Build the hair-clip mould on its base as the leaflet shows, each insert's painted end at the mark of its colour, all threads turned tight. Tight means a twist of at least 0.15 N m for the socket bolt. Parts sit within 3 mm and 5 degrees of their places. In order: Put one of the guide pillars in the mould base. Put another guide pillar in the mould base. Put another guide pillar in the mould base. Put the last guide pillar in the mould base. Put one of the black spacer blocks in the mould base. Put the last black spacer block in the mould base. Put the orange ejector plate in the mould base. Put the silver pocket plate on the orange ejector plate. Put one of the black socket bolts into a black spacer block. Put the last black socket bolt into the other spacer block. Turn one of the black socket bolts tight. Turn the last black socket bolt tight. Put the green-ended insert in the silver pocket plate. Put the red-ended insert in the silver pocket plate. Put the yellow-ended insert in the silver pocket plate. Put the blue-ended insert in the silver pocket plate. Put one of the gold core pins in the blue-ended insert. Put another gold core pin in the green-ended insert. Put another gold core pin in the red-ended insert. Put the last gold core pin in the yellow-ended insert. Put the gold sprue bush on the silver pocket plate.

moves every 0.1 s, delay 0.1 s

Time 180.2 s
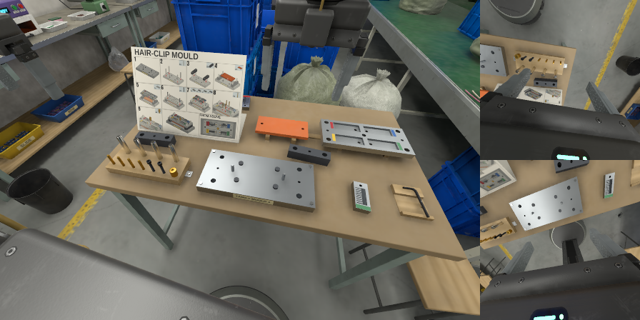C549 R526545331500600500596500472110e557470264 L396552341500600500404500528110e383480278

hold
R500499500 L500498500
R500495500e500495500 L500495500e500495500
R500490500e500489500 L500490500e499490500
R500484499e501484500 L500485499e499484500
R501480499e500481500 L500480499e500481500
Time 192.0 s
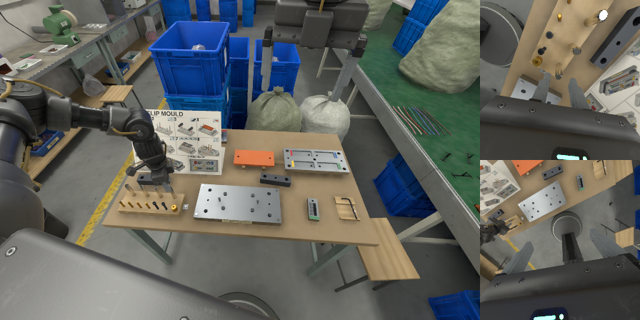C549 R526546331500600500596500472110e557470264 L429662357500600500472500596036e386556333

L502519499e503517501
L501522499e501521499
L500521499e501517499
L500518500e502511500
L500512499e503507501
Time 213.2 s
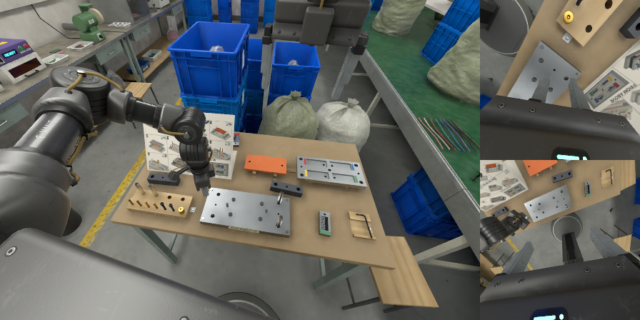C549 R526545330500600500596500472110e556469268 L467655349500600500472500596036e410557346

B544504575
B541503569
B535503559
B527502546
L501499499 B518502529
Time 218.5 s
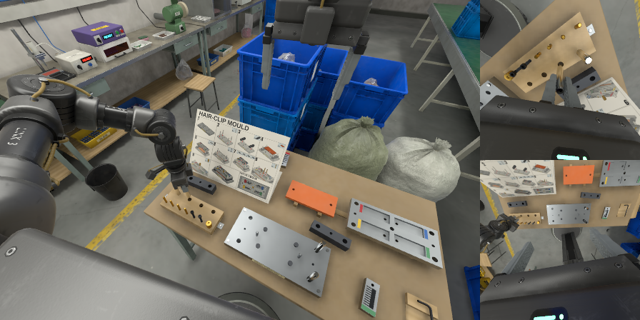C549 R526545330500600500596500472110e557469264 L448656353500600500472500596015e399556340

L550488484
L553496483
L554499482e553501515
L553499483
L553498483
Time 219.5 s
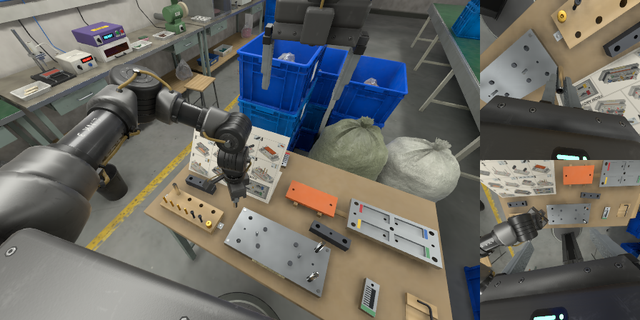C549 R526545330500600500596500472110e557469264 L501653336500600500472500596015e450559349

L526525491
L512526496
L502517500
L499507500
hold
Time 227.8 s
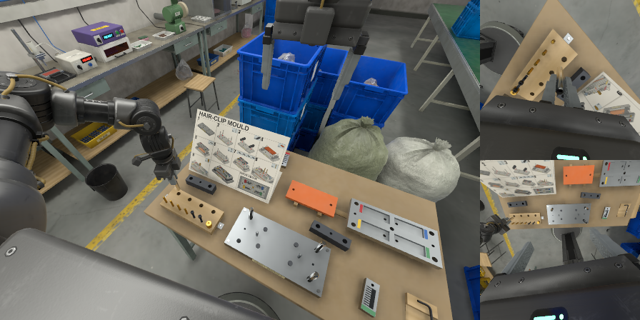C549 R526545330500600500596500472110e557469264 L440653355500600501498499600015e391553336

L546494466
L547497465
L546498464
L547499464e549502518
L547500464
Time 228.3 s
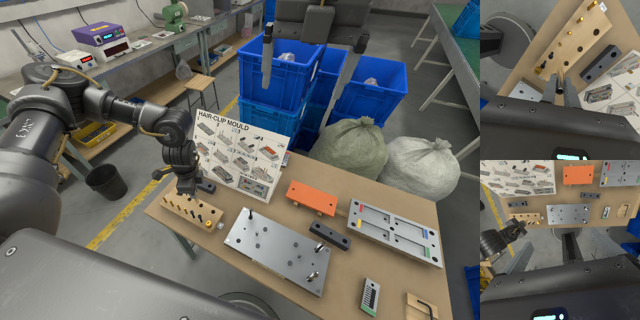C549 R526545330500600500596500472110e557469264 L464651337500600500498500600015e411554345

L547500464
L547500464
L546500465
L546501465e567499501
L542510467e567499496
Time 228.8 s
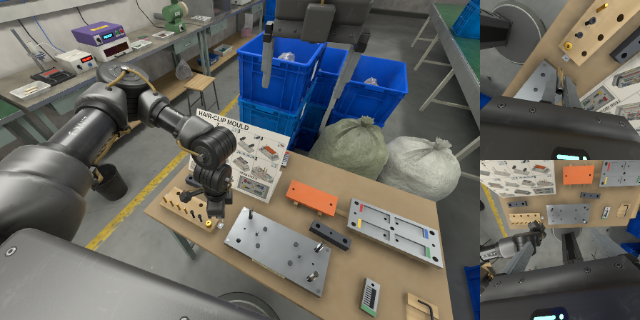C549 R526544330500600500596500472110e557469264 L488651319500600500498500600015e443557350

L537519472e556510493
L523527482e531525493
L509529492e512526495
L500520499
hold
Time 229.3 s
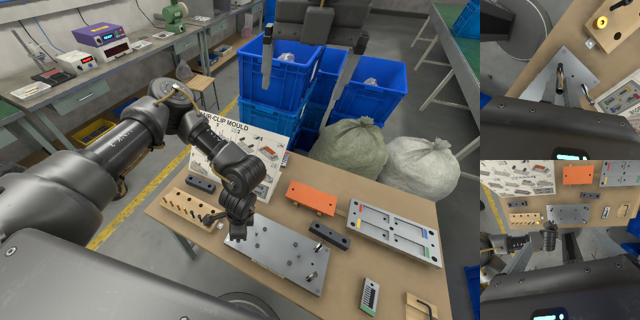C549 R526545330500600500596500472110e557469264 L498663311500600500498500600015e459566347

hold
hold
hold
hold
L500500500
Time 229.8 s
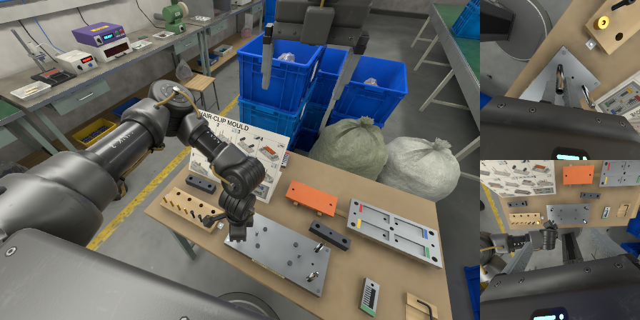C549 R526545331500600500596500472110e557469264 L498663311500600500498500600015e458566347

L501501500
L502502500
L501503500
L500505500
L500506500
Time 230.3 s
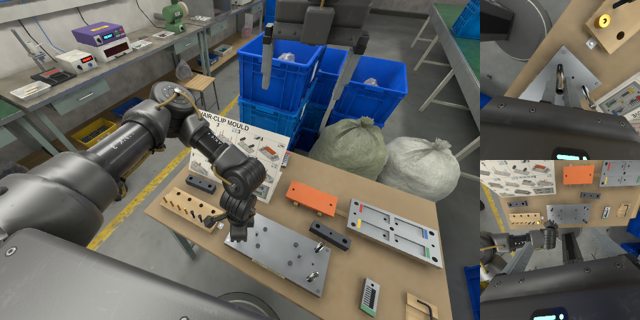C549 R526545330500600500596500472110e557469264 L499665311500600500498500600015e459567347

L500506500
L500505500
L500505499
L500505499
L500505500
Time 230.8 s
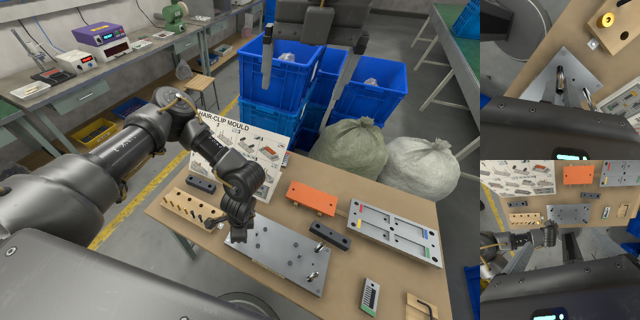C549 R526545330500600500596500472110e557469264 L499668311499600500498500600015e459570346

L501506500
L501506500
L500506500
L500504500
L500502500
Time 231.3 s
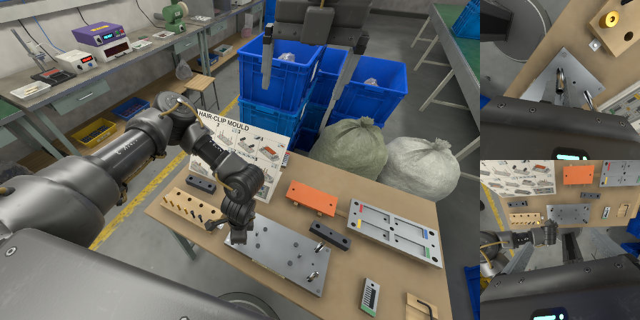C549 R526545330500600500596500472110e557469264 L499671311500600500498500600015e459572346

hold
hold
L501500500500500500540
hold
hold
hold
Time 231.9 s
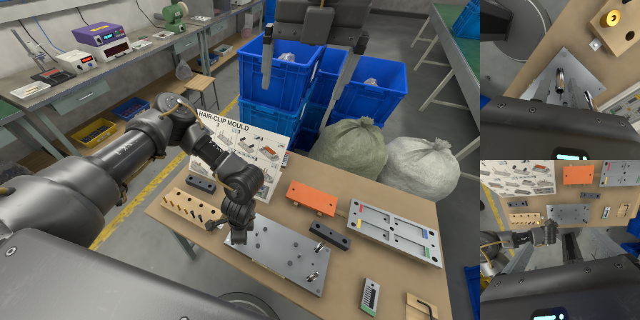C549 R526545330500600500596500472110e557469264 L499671311500600500498500600048e459572346

hold
hold
L499496500
L500482500
L500466501
L497456505500501500500
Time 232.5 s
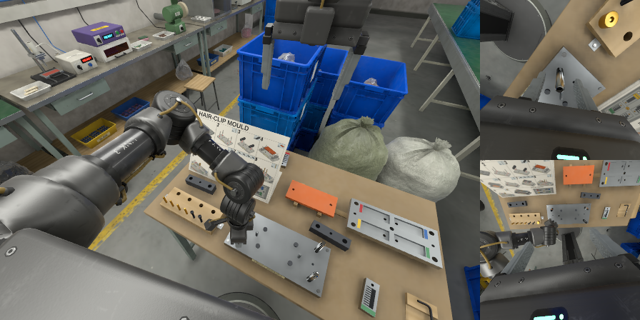C549 R526545330500600500596500472110e557469264 L499666311500600500498500600055e459567347

L492457511500502500500e488460506
L483472524500505500500e473469506
L474490536500508500500
L469502543500509500500
L469507545500509500500
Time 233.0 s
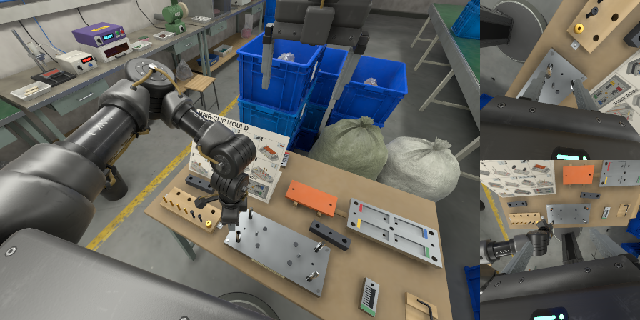C549 R526545331500600500596500472110e557469264 L491652323500600500506500600055e442554350

L470508544500508500500
L470508543500508500500
L471507543500509500500e467497496
L470508544500509500500e473496496
L470508544501509500500
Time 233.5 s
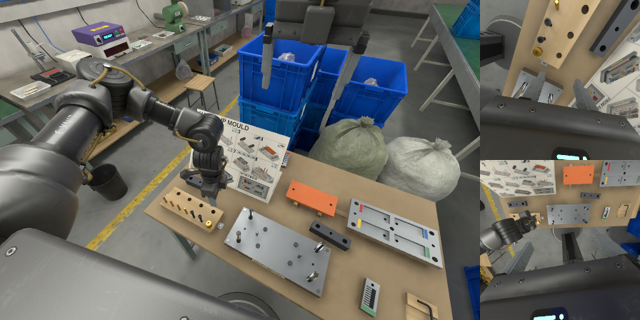C549 R526545331500600500596500472110e557469264 L475657346500600499521501598055e423554348

L470508543501509500500
L470507544501509500500
L471509543500509500500
L474518538500508500500
L479526531501506500500
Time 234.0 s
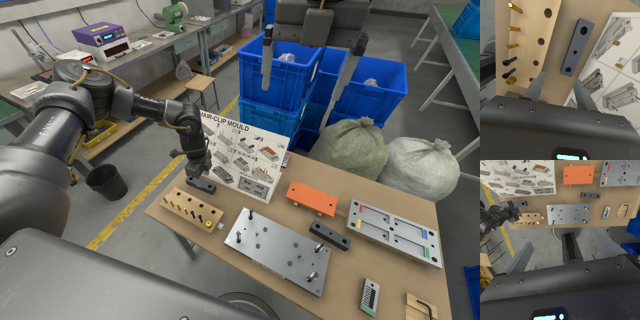C549 R526545330500600500596500472110e557469264 L459662368500600499537501593055e415556347

L487530518501504501500
L495527507
L500516501
L501505499
hold
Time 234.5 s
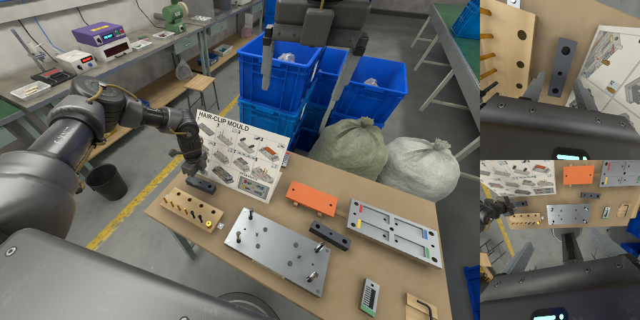C549 R526545330500600500596500472110e557469264 L455673374500600500541500591055e418563346

hold
hold
L500502500
L500509500
L500518500
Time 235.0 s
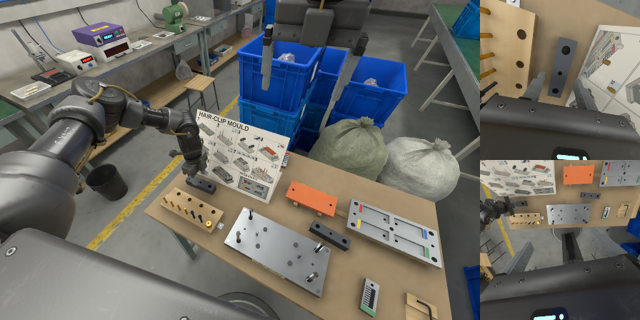C549 R526545330500600500596500472110e557469264 L455674374500600500541500591055e418565346

L500523500
L500524500e504521497
L501520500500501499500
L500516499
L500509500
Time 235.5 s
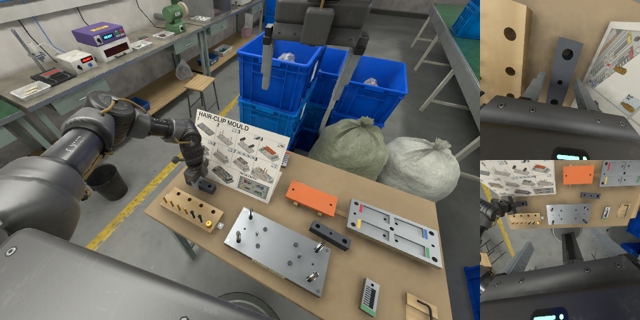C549 R526545330500600500596500472110e557469264 L455684374500600500542500591055e420573345

hold
hold
hold
L500499500500500500460
L500500500500500500460
L500500500500500500460
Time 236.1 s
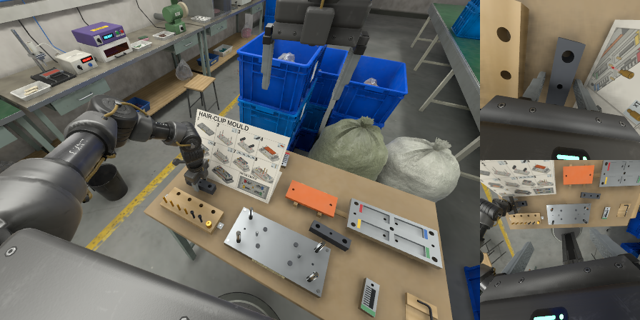C549 R526545330500600500596500472110e557469264 L455686374500600500542500591047e421574345

L500500499500500500460
hold
hold
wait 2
L501495500
L501488500
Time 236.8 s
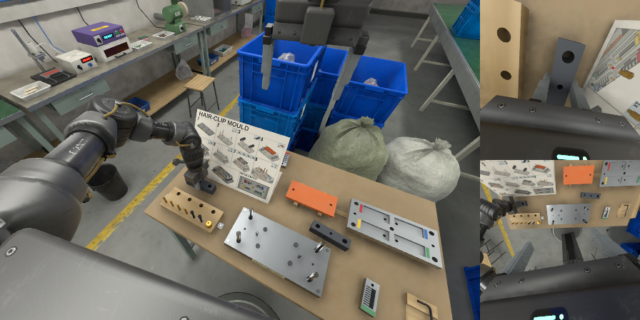C549 R526545330500600500596500472110e557469264 L455686374500600500542500591036e421574345

L501472501
L502456499501501500500
L509443492501507500500
L516444482500514500500e493460503
L527456472500524500500e504467504
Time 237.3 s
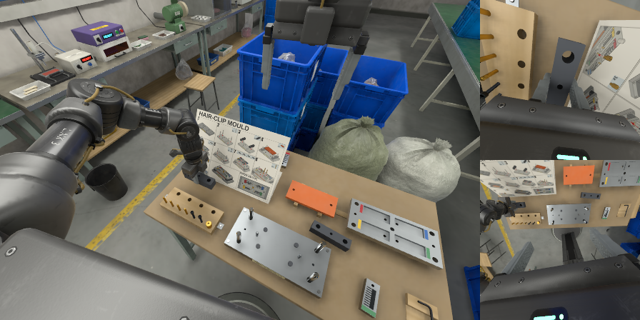C549 R526545330500600500596500472110e557469264 L458667371500600500550500586036e416560346

L534473465500531500500e515477505
L538480461500534500500
L539480461500534500500
L538480460500534500500
L537481460499534500500
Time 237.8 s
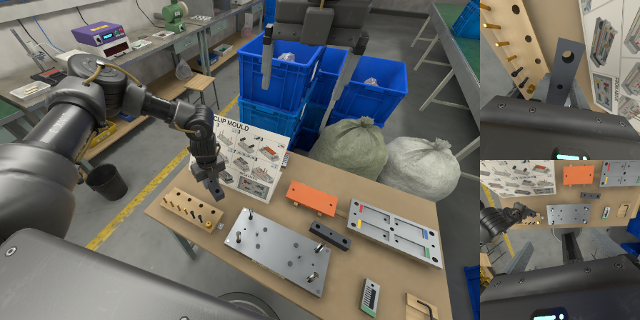C550 R526545330500600500596500472110e557469263 L476657352500600501590500544036e427552348

L537481460499535500500
L536481461500534500500e539484501
L536481461500534500500e543482499
L537482461500534500500
L536489461500533500500
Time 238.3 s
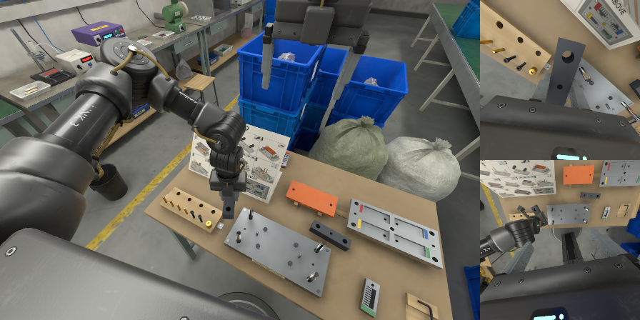C549 R526545330500600500596500472110e557469263 L495649332500600500599500483036e448545349

L533499464500530499500
L522513476499520500500
L509521490500509500500
L501516498
L499505500
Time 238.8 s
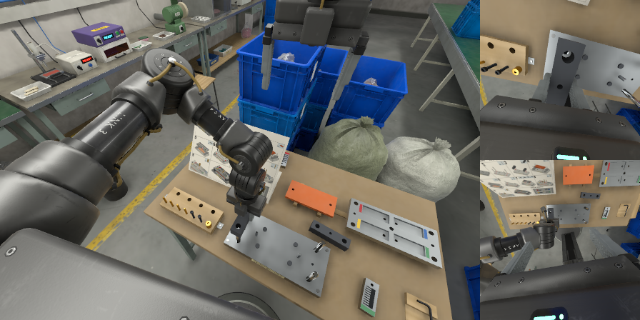C549 R526545330500600500596500472110e557469264 L504656322500600500589500454036e461552347

hold
hold
hold
hold
hold
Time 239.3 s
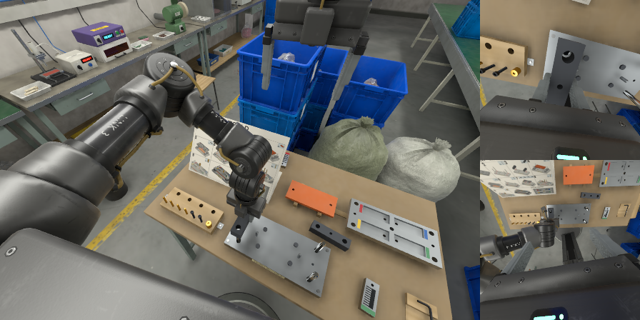C549 R526545330500600500596500472110e557469264 L505656322500600500589500454036e461552347

L500495499
hold
hold
hold
L500497499
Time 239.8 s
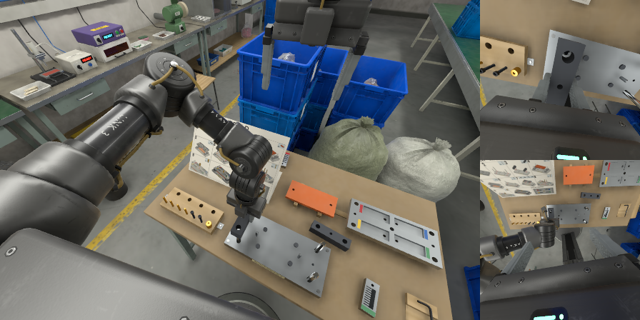C549 R526545330500600500596500472110e557469264 L505656322500600500589500454036e461552347

hold
L499499499
L500500499
L500502499
L500502499
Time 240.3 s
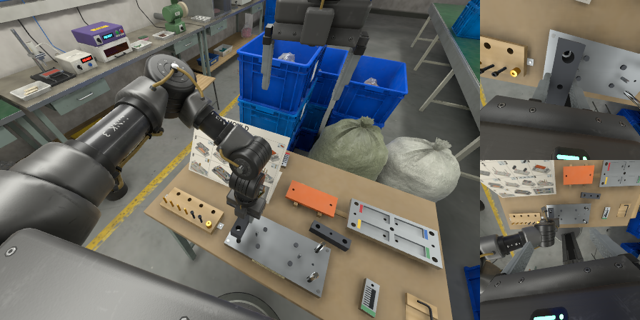C549 R526545330500600500596500472110e557469264 L505658322500600500589500454036e462553347

L500502499
L500502500
L500502500
L500502499e502498500
L500502499
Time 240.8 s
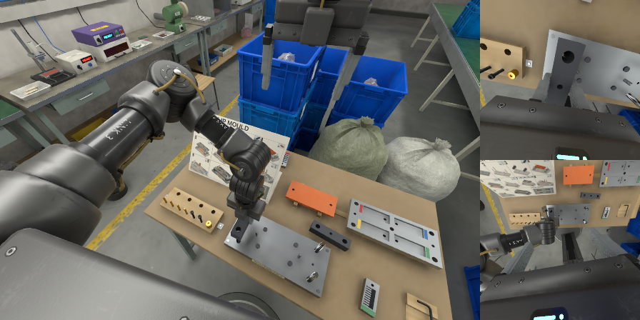C549 R526545330500600500596500472110e557469264 L505661322500600500589500454036e462555347

L500501499
L500499499
hold
hold
hold
L500504500
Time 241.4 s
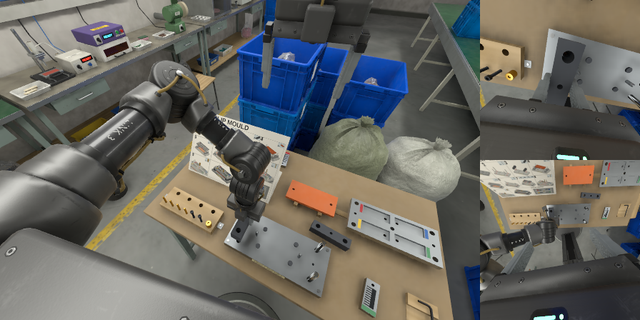C549 R526545330500600500596500472110e557469263 L505662322500600500589500454036e462556347

L500513500
L499518499
L499517499
L499517499
L500517500
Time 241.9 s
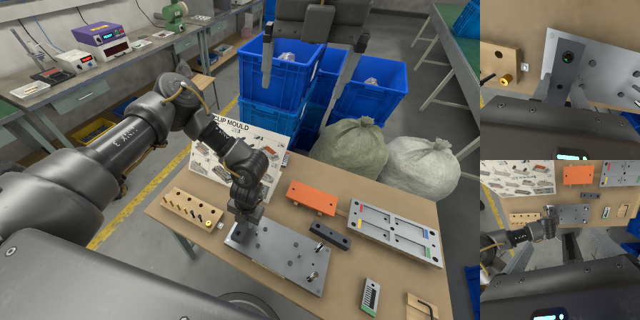C549 R526545330500600500596500472110e557469263 L504671322500600500589500454036e463564346

L500517500
L499516499
L499508499e498514497
L499501500500500500500e496507499
Le499503500
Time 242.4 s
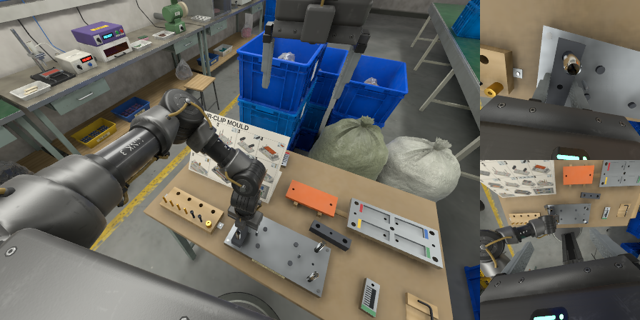C549 R526545330500600500596500472110e557469264 L504679322500600500589500454036e461572345

hold
L500496500
hold
hold
hold
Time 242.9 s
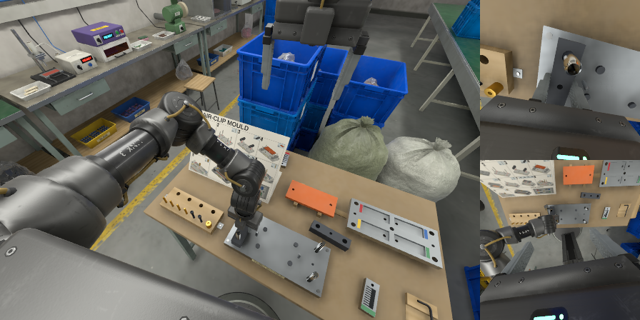C549 R526545330500600500596500472110e557469264 L504679322500600500589500454036e461572345

L500496499
hold
hold
hold
R501502498500501500460 L500496499500500500514
R507512497500506500460 L500499499
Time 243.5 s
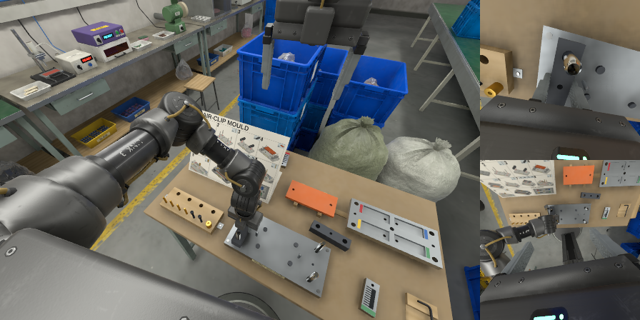C549 R526545330500600500596500472110e557469264 L504679322500600500589500454036e462572345

R514525496500513500460 L500497499
R520534496500518500500 L499485500
R522538496500519500460 L498470502
R523539496500520500500e530512518 L490461506
R522540495500520500500e532515520 L479460510
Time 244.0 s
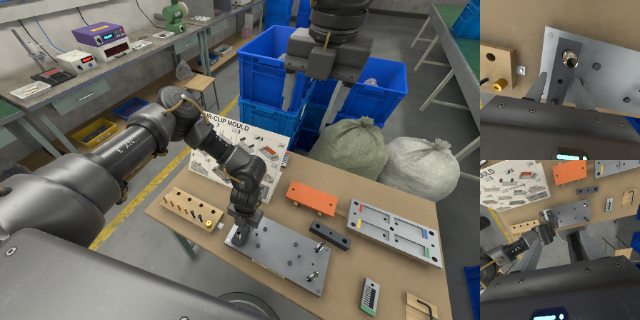C549 R534560329500600500585500448060e568473270 L504671323500600500589500454050e459564347

R521539495500520500500e533519521 L465469517
R520539495500520500500e532521520 L457480521
R521539495500521500500e529521519 L455487522
R522539495500521499500e526521517 L461490519
R523539495500520499500e528526519 L477494511
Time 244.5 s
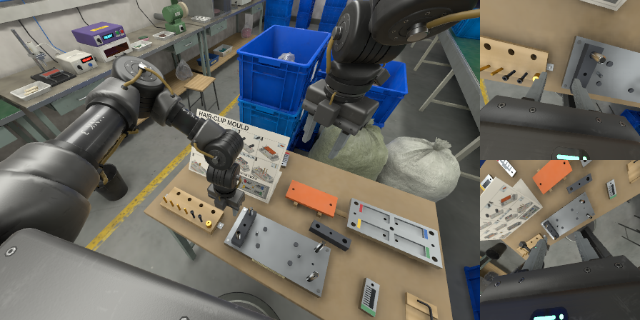C549 R546581326500600500561500420056e584483280 L485658332501600500589500454050e437553350

R523540495500520500500e529529518
R523539495500520500500e526528516
R524540495500520500500e528532516 L502500500
R522539495500520500500e528533514
R521539495500520500500e525533512
